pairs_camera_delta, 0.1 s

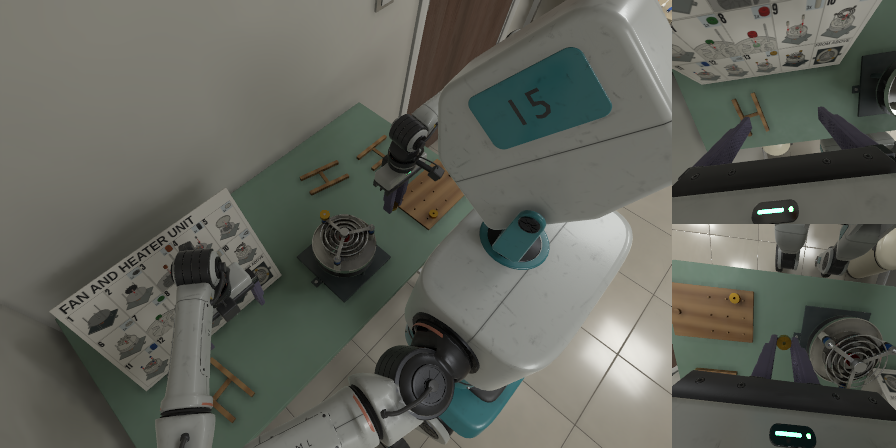R 149 -52 1015, 0 52 86, -73 58 -35, 25. L -216 205 823, 0 52 85, 70 -61 37, 124. Camera 1809, 0 -52 -85

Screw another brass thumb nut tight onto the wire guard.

R: position x=-19 y=+8 z=-27 rotation rx=-0.3 ry=-12.7 rz=-20.9 grip=-25 | L: position x=+0 y=+0 z=+0 rotation rx=+0.1 ry=+0.0 rz=-0.1
